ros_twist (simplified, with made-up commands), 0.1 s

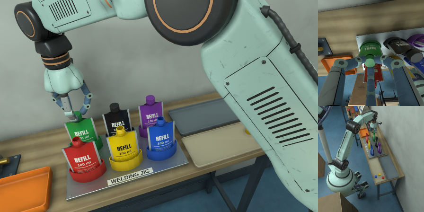R 539 187 164, 0 1 -100, -85 -53 0, 21, tips 0 -21 146, 15 8 146, -15 8 146. Camera 33 278 523, 63 -48 -61, -63 -77 -4

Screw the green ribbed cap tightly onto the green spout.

twist: {linear: {x: 0.002, y: -0.005, z: 0.000}, angular: {x: 0.00, y: 0.00, z: -0.03}}
gripper: {position: 0.006}
thumb: {thumb_x: 0.000, thumb_y: 0.000, thumb_z: 0.000}
index: {index_x: 0.000, index_y: 0.000, index_z: 0.000}
middle: {middle_x: 0.000, middle_y: 0.000, middle_z: 0.000}
